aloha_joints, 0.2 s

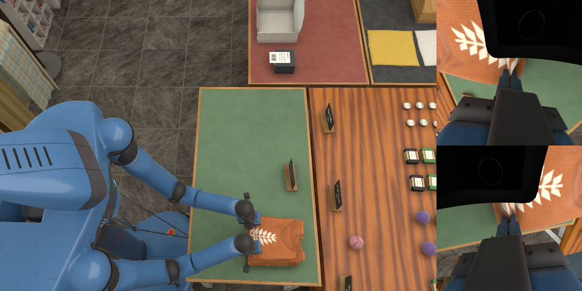R joints -20 21 91 -2 -101 -77, 566 -52 90, 19 2 -98, 98 11 19, 7. L joints -18 20 92 -2 -101 -79, 566 70 88, 19 -2 -98, -98 10 -19, 8. Torso joints 689. Base. Camera 500 -308 1699, -6 43 -90, 100 4 -5
[-0.307, 0.345, 1.604, -0.039, -1.763, -1.381, 0.08, -0.343, 0.359, 1.588, -0.041, -1.759, -1.349, 0.08, 0.689, 0.000, 0.000, 0.000]

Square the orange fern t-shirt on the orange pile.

[-0.315, 0.338, 1.628, -0.042, -1.779, -1.365, 0.06, -0.342, 0.350, 1.611, -0.041, -1.772, -1.355, 0.08, 0.689, 0.000, 0.000, 0.000]
